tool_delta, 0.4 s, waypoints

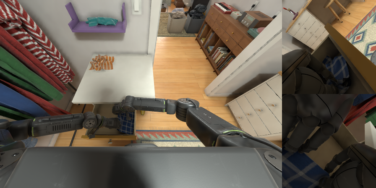R -159 653 251, 0 99 12, -100 0 0, 0, tips 15 35 104, 18 49 105, 2 40 106, -11 38 102, -23 40 92. L -158 653 151, 8 99 8, -100 8 0, 0, tips 12 -33 106, 17 -45 105, 3 -42 107, -11 -39 103, -23 -40 92. Base. Head 0 57. Camera 1414, 0 84 54, 100 0 0

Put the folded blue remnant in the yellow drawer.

R502529518500500500500t499511495i500497499m501494497r500500500l500500500 L501531516502500500500t502484494i500505498m502507496r500500500l500499500
